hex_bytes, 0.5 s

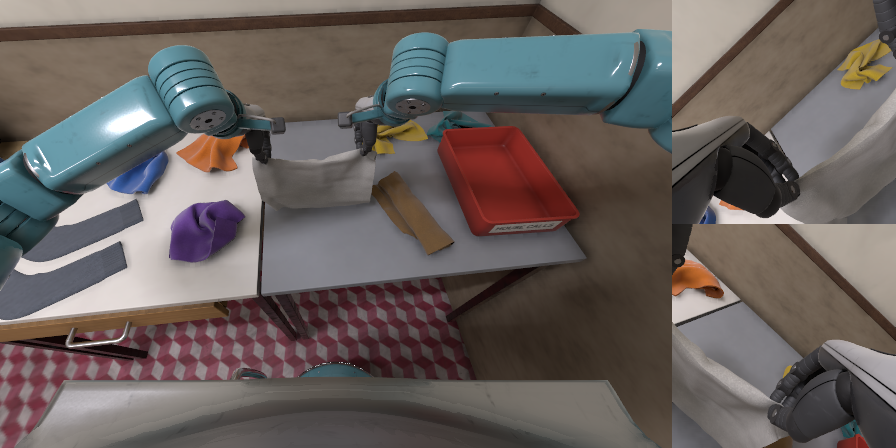R 56 359 411, -4 100 -1, -16 0 99, 0, tips 16 42 122, 21 56 124, 4 57 124. L -143 359 389, 5 100 1, 5 0 -100, 0, tips 15 -42 122, 21 -55 124, 4 -53 124. Base. Head 0 57. Camera 554, 0 84 54, 100 0 0

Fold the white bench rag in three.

7FF6B798B800800800FFF8008008008008008008008008007FF94D988800800800FFF800800800800800800800800800800800800800800
